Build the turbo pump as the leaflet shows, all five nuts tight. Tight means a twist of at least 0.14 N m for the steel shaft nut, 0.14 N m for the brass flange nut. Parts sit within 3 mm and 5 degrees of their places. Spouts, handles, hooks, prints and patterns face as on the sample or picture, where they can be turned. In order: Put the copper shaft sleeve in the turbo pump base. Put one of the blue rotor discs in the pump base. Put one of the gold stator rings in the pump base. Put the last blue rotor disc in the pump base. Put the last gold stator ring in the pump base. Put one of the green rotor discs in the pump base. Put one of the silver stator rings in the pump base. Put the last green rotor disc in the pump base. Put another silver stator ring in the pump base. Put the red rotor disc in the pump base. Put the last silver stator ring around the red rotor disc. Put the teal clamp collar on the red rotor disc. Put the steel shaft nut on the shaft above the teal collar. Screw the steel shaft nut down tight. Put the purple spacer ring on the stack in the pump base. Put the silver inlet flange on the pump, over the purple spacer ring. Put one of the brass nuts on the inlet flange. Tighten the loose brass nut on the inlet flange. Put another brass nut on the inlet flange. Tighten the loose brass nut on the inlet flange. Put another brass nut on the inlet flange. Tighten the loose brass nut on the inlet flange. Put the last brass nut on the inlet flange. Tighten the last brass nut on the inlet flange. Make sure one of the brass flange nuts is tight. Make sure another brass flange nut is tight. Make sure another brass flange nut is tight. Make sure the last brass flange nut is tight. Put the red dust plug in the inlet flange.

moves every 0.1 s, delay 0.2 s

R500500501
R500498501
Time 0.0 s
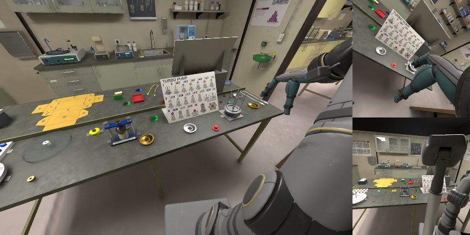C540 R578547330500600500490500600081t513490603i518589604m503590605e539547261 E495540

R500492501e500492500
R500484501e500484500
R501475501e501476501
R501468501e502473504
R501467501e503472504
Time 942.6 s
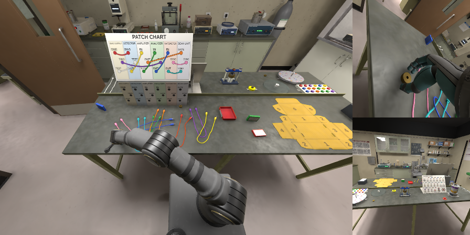C550 R412665345497600504434495575040t513513604i520566606m505565605e491579291 E500550

Rt500503500i500497500m500497500
Rt500509500i500494500m500495500
Rt500510500m500495500
Rt500505500i500494500m500495500
Rt500504500i500494500m500495500
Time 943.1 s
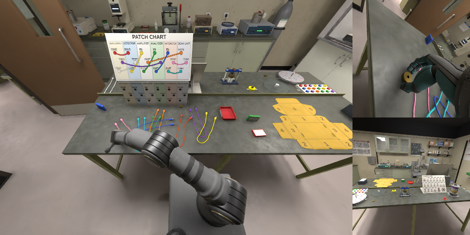C550 R412666345497600504434495575035t513516605i520563606m505563605e491579291 E500550

Rt500501500i499498500m500499500
Rt501507498i499496499m500497499
Rt501512497i499495498m500496498
Rt500507498i500497499m500498499
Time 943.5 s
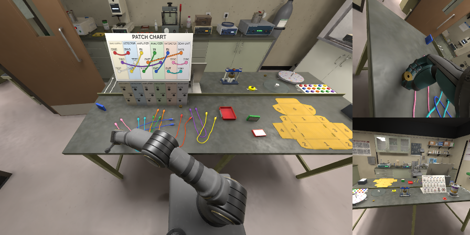C550 R412666345497600504434495575024t513521605i520557606m505558605e491579291 E500550

Rt500507499i500496499m500497499
Rt500508498i499495499m500496499
Rt501510498i499494499m500495499
hold
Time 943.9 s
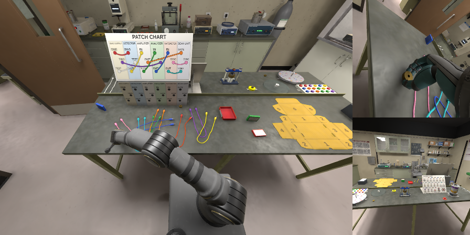C550 R412666345497600504434495575021t513523604i520557605m505557605e491579291 E500550

Rt501511497
Rm500495498
R501492500
R501480501
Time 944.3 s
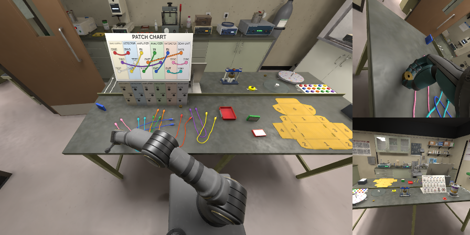C550 R412666345497600504434495575020t513524604i520557605m505557605e491579291 E500550

R510467504500501500500
R524459510500503500500
R540459516500506500500
R552463522500508500500
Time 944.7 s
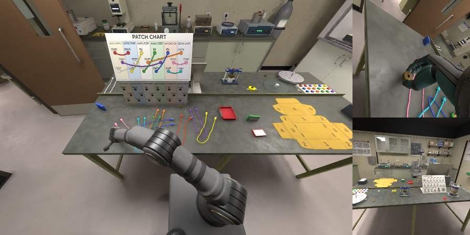C550 R413659345497600504435495575020t513524604i520557605m505557605e493576291 E500550

R558468524500509499500i499493498
R560472525500509499500t501513496m500494498
R560473525500509499500t501514496i499492498m500493498
R561473526500508500500t501515496i499492498
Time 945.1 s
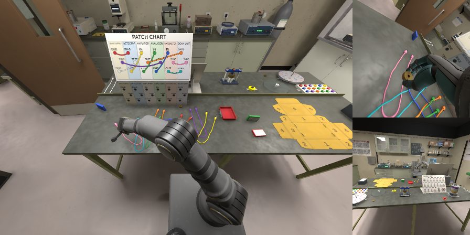C550 R429647352497600504441495581020t513524604i520556605m505557605e503564290 E500550

R561472526500506500500
R561472526t501513496i499493498
R561472525499500500500t501509497i499495498m500495498
R561473525499497499500t501509498i499495499
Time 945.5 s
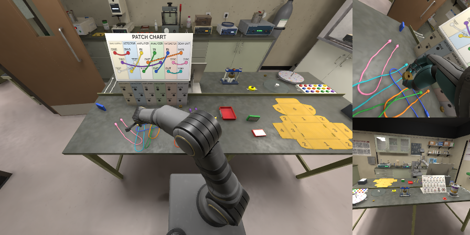C550 R449639360497600505448494585020t512524604i520556605m505557605e514556290 E500550

R561473526500494500500t501509498
R561472526500492500500t501511497
R561473526500489500500
R562472526500485499500
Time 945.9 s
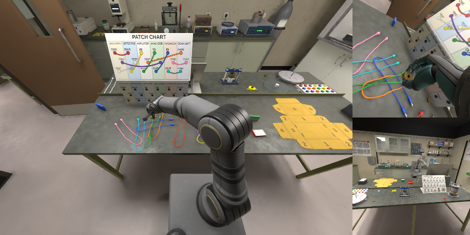C550 R469630369497600504445495584021t512523604i520556605m505556605e528551290 E500550

R562472527500482500500
R562472527500479500500
R562472527500478500500
R561473526500476500500t501512497i499494498
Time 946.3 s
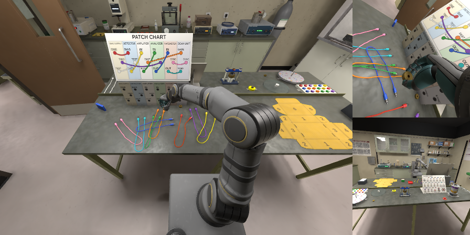C550 R488621377497600504432495574020t513523604i520556605m505557605e542550291 E500550

R560474525500476500500t501514496i499493498m500494498
R559474525500476500500t502515496i499492498m499493498
R554477522500478500500
R545481518500482500500
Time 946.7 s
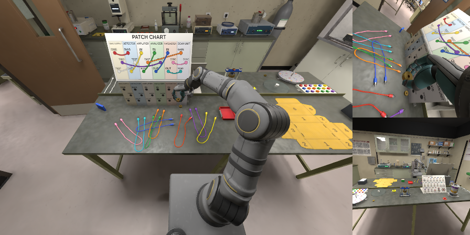C550 R508612385496600503415495553020t513524604i520556605m505557605e553554297 E500550

R531488512500488500500
R517493507500493500500t501513496i498493498
Rt501512496m501494498
Rt501511497i499494498m501495498
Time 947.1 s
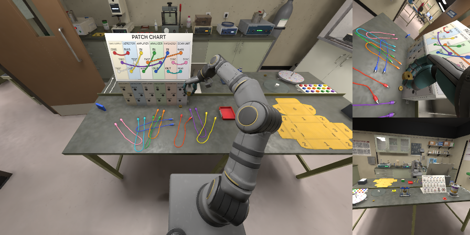C550 R522606391495600502407495535020t513524604i521556605m504556605e559562306 E500550

Rt500508498i500496499m500497499
Rt500509498m500496499
Rt501510498i499495499
Rt501511497m500495498
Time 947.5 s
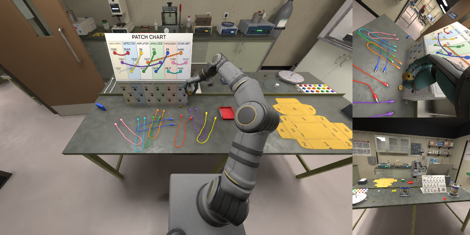C550 R523606392496600502406495534020t513523604i521556605m505557605e560564307 E500550

R500500499
R499500499t501510497
hold
hold
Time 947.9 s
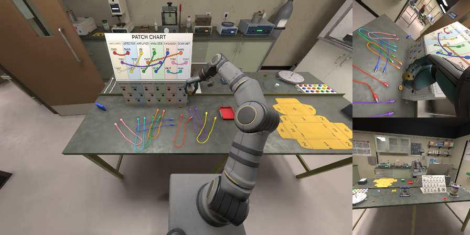C550 R522606391496600502406495534020t513524604i520556605m505557605e559564307 E500550

hold
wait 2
B500497500
B500492500
B500487500
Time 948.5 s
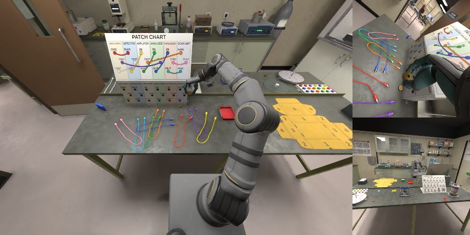C550 R522606391496600502406495534020t513523604i520556605m505557605e559564307 E500550

B500483500
B500479500
B500474500
B500470500
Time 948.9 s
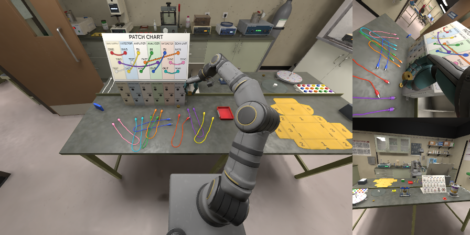C550 R522606391496600502406495534020t513523604i520556605m505557605e559563307 E500550

B500465500
B500462500
B500458500
B500454500
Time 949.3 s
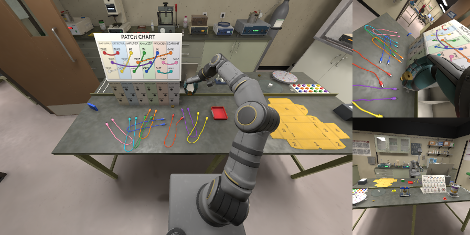C550 R522606391496600502406495534020t513523604i520556605m505557605e558563307 E500550

B500450500
B500447500
B500444500
B500440500
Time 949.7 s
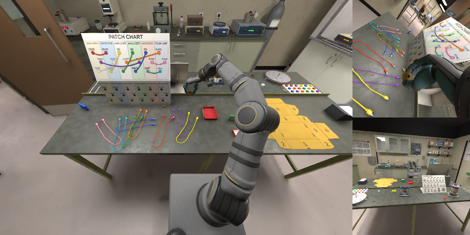C550 R522606391496600502406495534020t513523604i520556605m505557605e557564307 E500550

B500437500
B500434500
B500432501
B500429501
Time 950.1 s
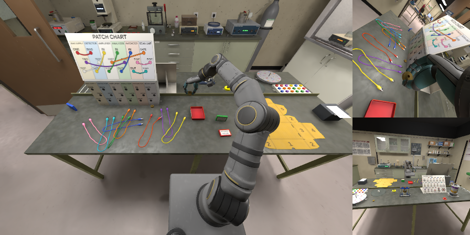C550 R522606391496600502406495534020t513523604i520556605m505557605e556564307 E500550

B500427500
B500425500
B500424500
B500422500
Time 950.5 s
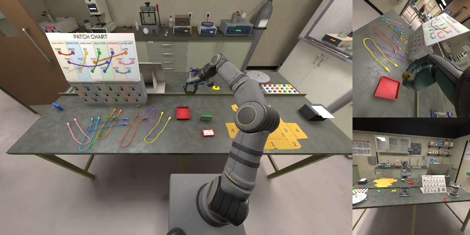C550 R522606391496600502406495534020t513523604i520556605m505557605e556564307 E500550

B500421500
B500419500
B500419500
B500418500
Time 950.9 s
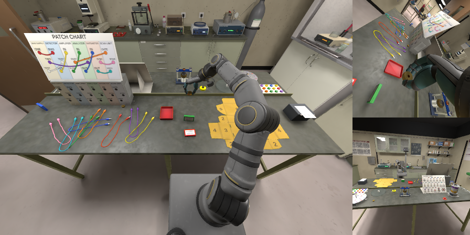C550 R522606391496600502406495534020t513523604i520556605m505557605e555564307 E500550

B500418500
B500417500
B500418500
B500418501
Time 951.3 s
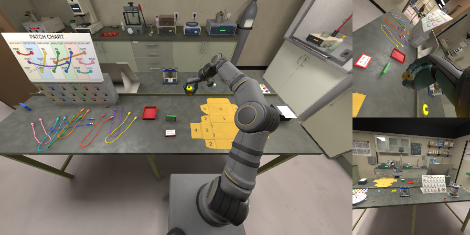C550 R522606391496600502406495534020t513523604i520556605m505557605e555564307 E500550

B500419501
B500420500
B499421500
B499422500
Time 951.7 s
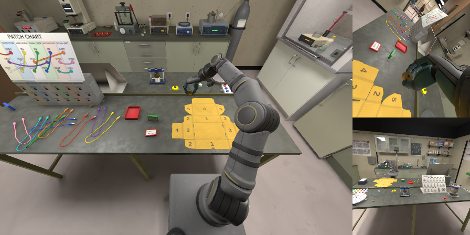C550 R522606391496600502406495534020t513523604i520556605m505557605e555564307 E500550

B500424500
B500426500
R500500501 B500428500
B500430500
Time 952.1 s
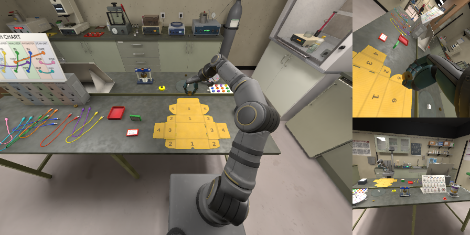C550 R522606391495600502406495534020t513523604i520556605m505557605e555564307 E500550

B500433500
B500435500
B500438500
B500441500
